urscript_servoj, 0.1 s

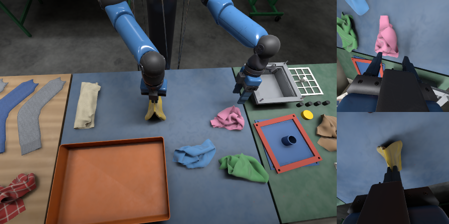R joints -29 8 87 0 -95 32, 433 -17 117, 0 0 -100, -4 -100 0, 4. L joints 29 -9 106 9 -81 -119, 410 358 128, 31 0 -95, -95 1 -31, 59. Torso joints 840. Base. Camera 738 10 704, -39 5 -92, 0 100 6
servoj([-0.5127, 0.1339, 1.5255, -0.0013, -1.6602, 0.5547]) # right
rq_move(244) # right
servoj([0.4981, -0.1634, 1.8518, 0.1507, -1.4130, -2.0803]) # left
rq_move(96) # left
set_torso([0.840])
set_base([0.000, 0.000, 0.0000])

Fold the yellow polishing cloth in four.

servoj([-0.5118, 0.1339, 1.5666, -0.0011, -1.7036, 0.5537]) # right
rq_move(255) # right
set_base([0.000, 0.000, -0.0001])
